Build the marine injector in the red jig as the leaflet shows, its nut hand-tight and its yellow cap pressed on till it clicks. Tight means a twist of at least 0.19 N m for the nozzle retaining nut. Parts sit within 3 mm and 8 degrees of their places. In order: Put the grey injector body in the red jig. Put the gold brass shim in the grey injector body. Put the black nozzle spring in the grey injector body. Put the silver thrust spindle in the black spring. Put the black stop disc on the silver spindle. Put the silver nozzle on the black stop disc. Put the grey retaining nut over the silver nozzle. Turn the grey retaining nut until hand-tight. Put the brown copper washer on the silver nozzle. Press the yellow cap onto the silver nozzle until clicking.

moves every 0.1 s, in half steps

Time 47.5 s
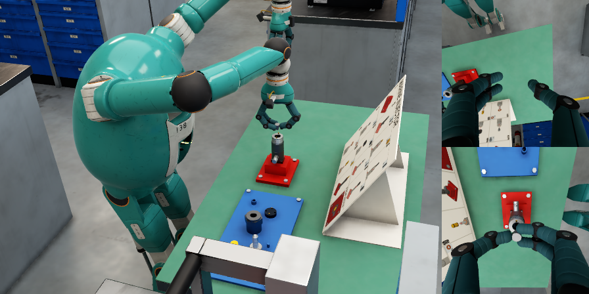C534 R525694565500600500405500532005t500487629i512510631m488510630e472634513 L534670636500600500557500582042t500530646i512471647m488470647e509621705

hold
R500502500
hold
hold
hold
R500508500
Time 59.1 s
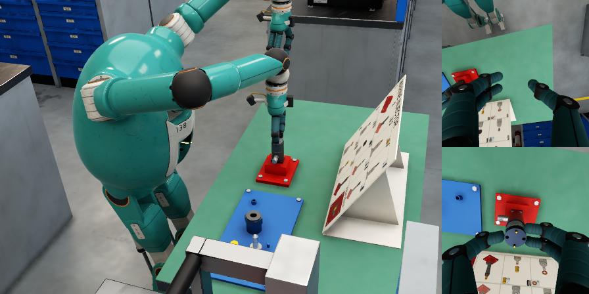C534 R524702566500600500517500598029t500475629i512521630m488522630e472633514 L534670636500600500557500582042t500530646i512471647m488470647e509621705

Rt500496500i500504500m500504500
Rt500498500i500505500
Rm500502501
R500500500
Rm500501500
Rm500501500
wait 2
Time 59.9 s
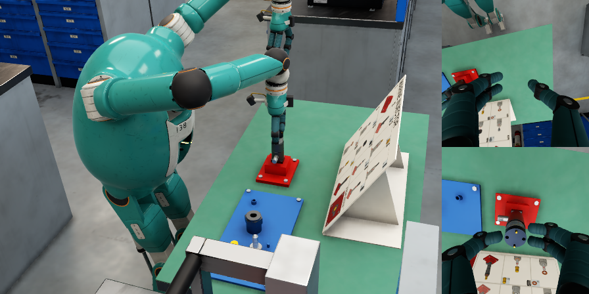C534 R524702566500600500517500599037t500472629i512526630m488526631e472633514 L534670636500600500557500582042t500530646i512471647m488470647e509621705

R500488500
R499474498t500499500i500501500m500501500
R499468492
R496470482500496500500
R490476457500478500500m500501500
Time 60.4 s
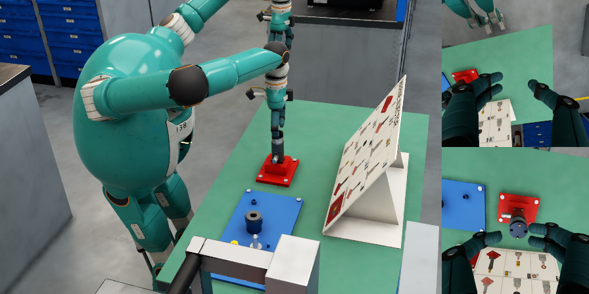C534 R524696564500600500516500599038t500471629i512527630m488527631e470630513 L534670636500600500557500582042t500530646i512471647m488470647e509621705

R484486433501458502500
R481494427501438502500
R483498431499426503500
R486502438499420503500
R487504445498418501500
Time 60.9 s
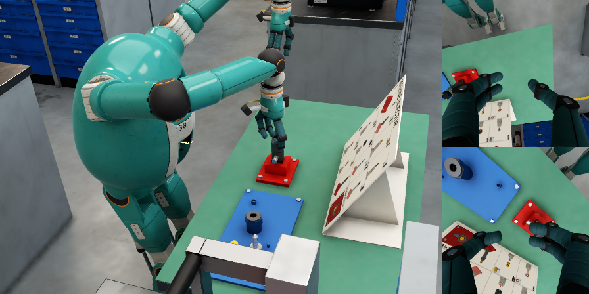C534 R519694545500600500458500591039t500471629i512527630m488528631e461633500 L534670636500600500557500582042t500530646i512471647m488470647e509621705

R486504449498418501500
R490504452499418503500
R491506454499418503500
R490506458501418502500e476508480
R490506458501418502500
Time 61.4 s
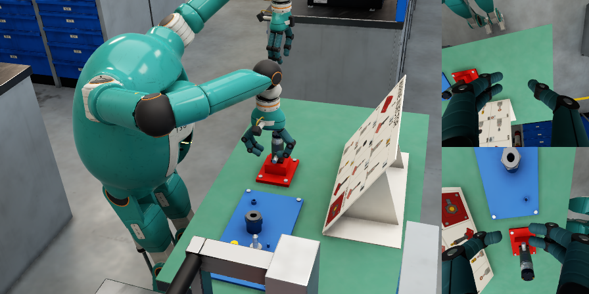C534 R516695532500600500406500534039t500471629i512527630m488528631e453636493 L534670636500600500557500582042t500530646i512471647m488470647e509621705

R490506458498418501500
R490510458498416501500
R491508460501416502500
R489508461501418502500
R489510459499418503500
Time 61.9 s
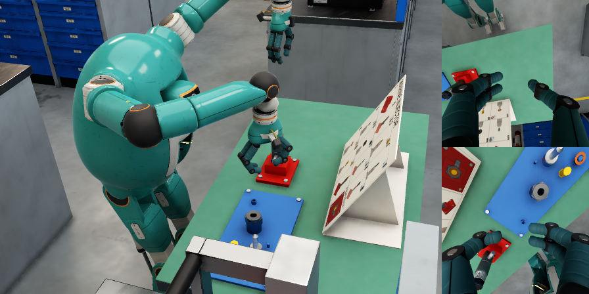C534 R513698521500600500410500457039t500471629i512527630m488528631e447640487 L534670636500600500557500582042t500530646i512471647m488470647e508620705

R490510458498418501500
R491510460500418500500e476506486
R490512458501418502500e477504488
R490514457501418502500
R488516453500418500500
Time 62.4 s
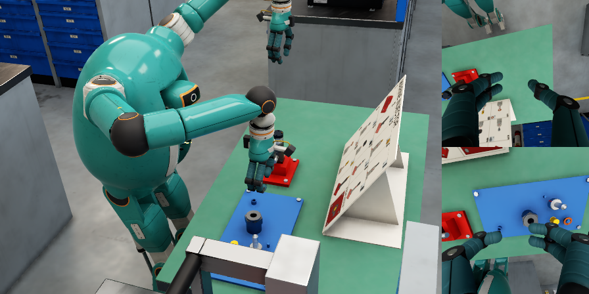C534 R510701509500600500466500406039t500471629i512527630m488528631e441643484 L534670636500600500557500582042t500530646i512471647m488470647e508620705

R487518451498418501500
R487520447499418503500
R488524442501420502500
R484532435501428502500
R482538429500440500500
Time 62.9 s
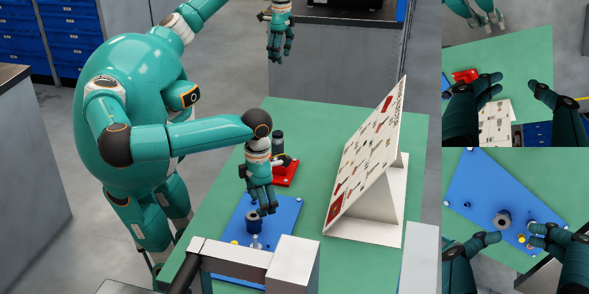C534 R506707493500600500539500408039t500471629i512527630m488528631e434647480 L534670636500600500557500582042t500530646i512471647m488470647e508620705

R483538437500462500500
R490532452500484500500
R493524470
R495514485
R499506492
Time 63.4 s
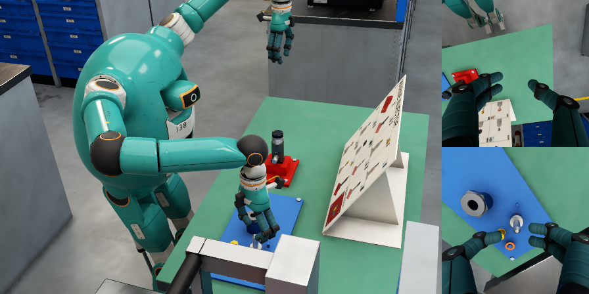C534 R504715482500600500555500416039t500471629i512527630m488528631e430650478 L534670636500600500557500582042t500530646i512471647m488470647e508620705

hold
hold
hold
hold
R501510502
R501522502
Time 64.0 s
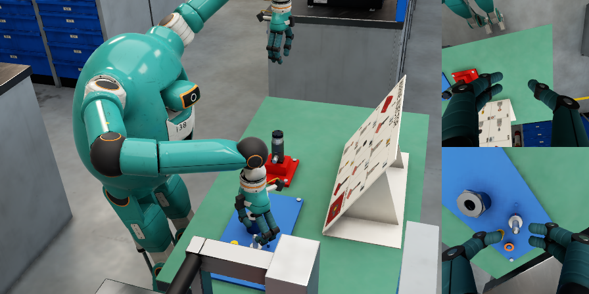C534 R504717481500600500555500416039t500471629i512527630m488528631e430651478 L534670636500600500557500582042t500530646i512471647m488470647e508620705

R500536500e504506500
R500544500
R500546500
R500544500
R500530500
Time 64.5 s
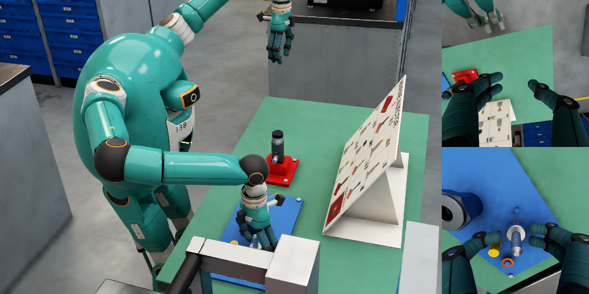C534 R504728481500600500555500416039t500471629i512527630m488528631e431654478 L534670636500600500557500582042t500530646i512471647m488470647e508620705

R500518500
hold
hold
R500500500
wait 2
R500500500500498500500t500506500i500495500m500495500
hold
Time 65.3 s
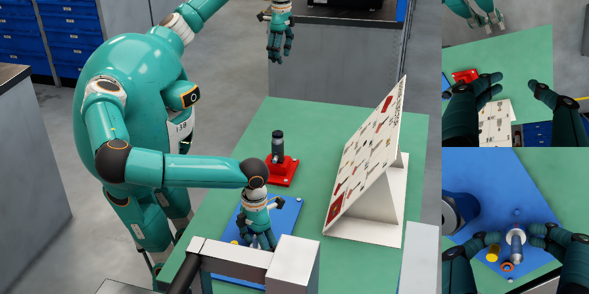C534 R504730481500600500555500416037t500472629i512526630m488527631e431655478 L534670636500600500557500582042t500530646i512471647m488470647e508620705

Rm500495500
Ri500495500m500495500
Rt500502500i500495500m500495500
Rt500497500m500495500
Ri500495501m500501500
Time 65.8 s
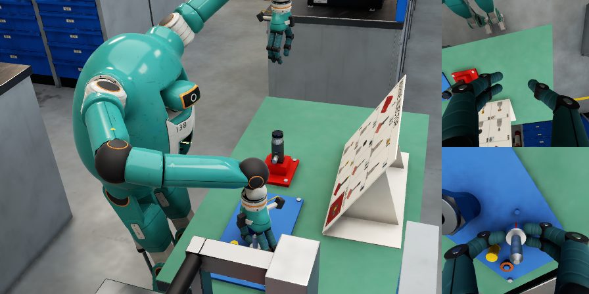C534 R504730481500600500555500417026t500477630i512519630m488521631e431655478 L534670636500600500557500582042t500530646i512471647m488470647e508620705

Rt500501499i500499500m500499499
Rt500506498i500498499m500497498
Rt500507498i500498498m500495498
Rt500505498
Ri500497498
hold
Rt500506498i500495498m500494498
hold
R500492500
R500480500
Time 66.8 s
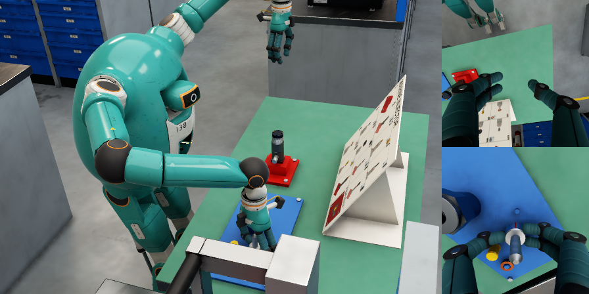C534 R504729481500600500555500417024t500477629i512518630m488520631e431655478 L534670636500600500557500582042t500530646i512471647m488470647e508620705

R501458508500502500500
R505432522500506500500
R512418547500512500500
R518420575500520500500t500507497m500493497
R524428594500530500500i500494497
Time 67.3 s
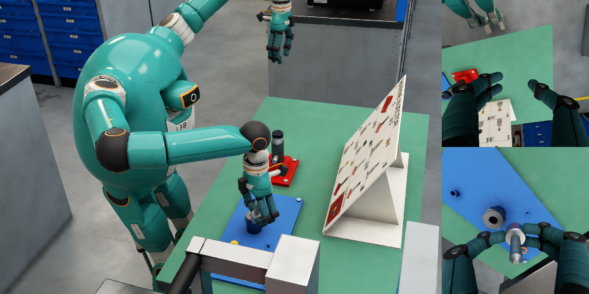C534 R507710494500600500545500410024t500477629i512518630m488520631e433649479 L534670636500600500557500582042t500530646i512471647m488470647e508620705

R526438604500538500500t500508497e546472521
R527446611500544500500e553472527
R528454612500548500500m500492497e560476532
R529458614499550498500
R527464617499548498500
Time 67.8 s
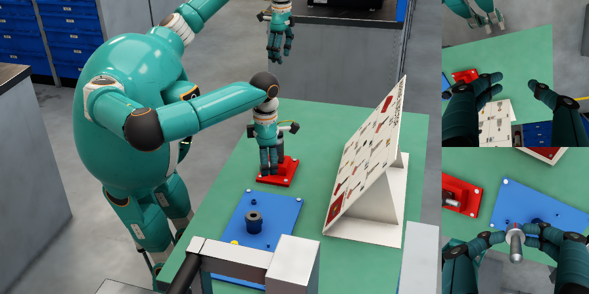C534 R514697525500600499503499400024t500478629i512518630m488520631e448642488 L534670636500600500557500582042t500530646i512471647m488470647e509621705

R527468617500544500500
R530472618502540499500
R528476612502532499500
R524482605500522500500e557480565
R522488589499514498500e546482560
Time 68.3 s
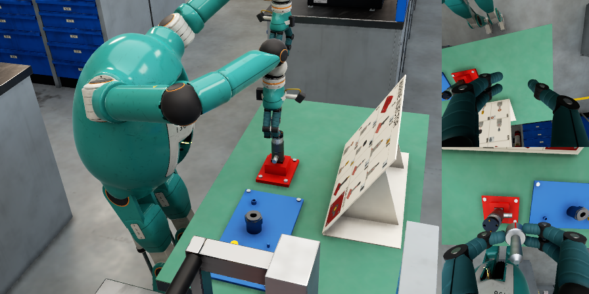C534 R522690556499600499473499404024t500478629i512518630m488520631e467637504 L534670636500600500557500582042t500530646i512471647m488470647e509621705

R517492569
R510496548
R506500528
R504498514
R502498505502500499500
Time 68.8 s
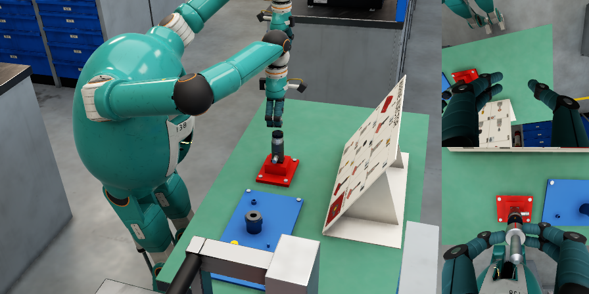C534 R524690566500600499472499404024t500478629i512518630m488520631e473636513 L534670636500600500557500582042t500530646i512471647m488470647e509621705

hold
hold
hold
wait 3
R499510498
R501522497500498500500
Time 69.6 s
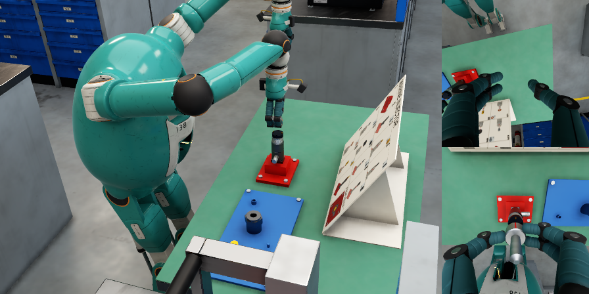C534 R524691566500600500472500404024t500478629i512518630m488520631e473637512 L534670636500600500557500582042t500530646i512471647m488470647e508620705

R501526497
R500524500
R500518500
R500514500
hold
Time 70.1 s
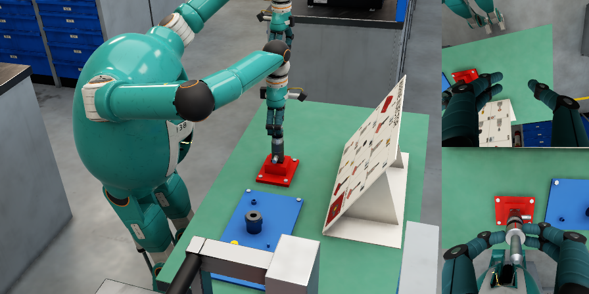C534 R525697565500600500473500404024t500478629i512518630m488520631e473640512 L534670636500600500557500582042t500530646i512471647m488470647e508620705

R500502500
hold
Ri500494499m500492496
Rt500507497i500495499
Rt500502503i500499502m500497502
Rt500486514i500520515m500517515
Rt500463518i500543518m500541518
